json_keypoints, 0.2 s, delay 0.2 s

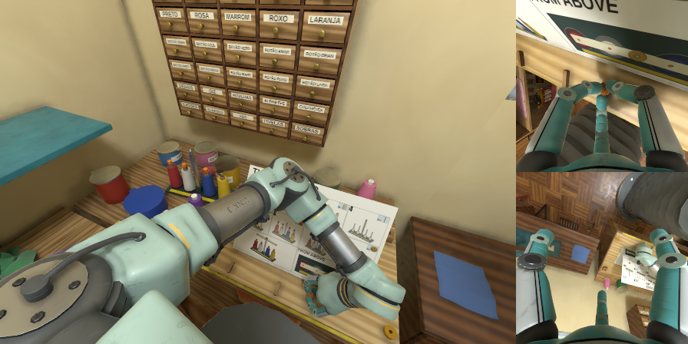R 336 -339 1405, 0 0 -100, 0 100 0, 142, tips 0 -82 147, 71 41 147, -71 41 147. L 380 59 880, 7 47 -88, 80 -56 -23, 12, tips 0 15 146, 8 -4 145, -15 -9 146. Base. Camera 96 45 1536, 63 43 -65, 57 -82 0
{"right": {"points": [336.4, -339.5, 1524.7, 336.0, -420.5, 1404.7, 336.0, -258.4, 1404.8], "thumb": [0.0, -81.8, 146.7], "index": [70.7, 40.8, 146.7], "middle": [-70.7, 40.8, 146.7]}, "left": {"points": [372.2, 3.6, 986.1, 393.1, 50.6, 876.5, 367.9, 68.3, 883.8], "thumb": [0.0, 15.5, 146.2], "index": [7.5, -4.2, 145.3], "middle": [-14.7, -9.2, 146.3]}, "base": [0.0, 0.0, 0.000]}

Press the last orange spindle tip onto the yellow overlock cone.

{"right": {"points": [336.4, -339.4, 1524.6, 336.1, -420.6, 1404.7, 336.1, -258.5, 1404.6], "middle": [-70.7, 40.8, 146.8]}, "left": {"points": [377.6, 39.3, 1011.5, 389.6, 59.8, 893.4, 373.8, 71.8, 895.6], "thumb": [0.0, 13.4, 145.4], "index": [5.6, -3.4, 144.6], "middle": [-11.7, -6.2, 145.1]}, "base": [-0.2, 0.1, 0.000]}
